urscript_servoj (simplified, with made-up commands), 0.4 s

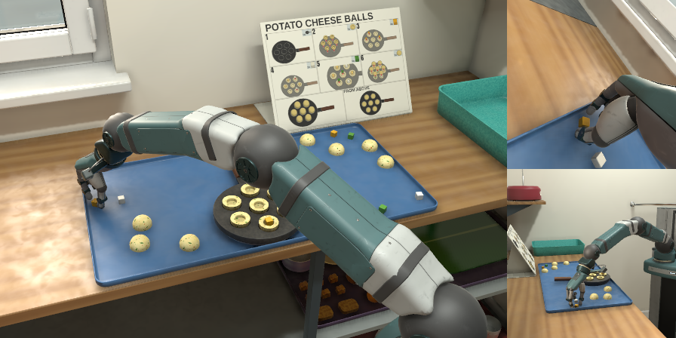R joints 5 58 52 33 4, 827 -47 22, 0 4 -100, 99 -14 0, 16, tips 15 25 125, 16 68 125, 7 44 74. Torso joints 489. Base. Camera -2 562 775, 46 -68 -57, -83 -56 1
servoj([0.0841, 1.0202, 0.9080, 0.5682, 0.0729])
rq_move(213)
set_thumb([0.015, 0.025, 0.125])
set_index([0.016, 0.068, 0.125])
set_middle([0.007, 0.044, 0.074])
set_torso([0.489])
set_base([0.000, 0.000, 0.0000])

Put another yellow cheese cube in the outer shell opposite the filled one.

rq_move(237)
set_thumb([0.016, 0.032, 0.125])
set_index([0.016, 0.064, 0.125])
set_base([0.000, 0.000, 0.0003])
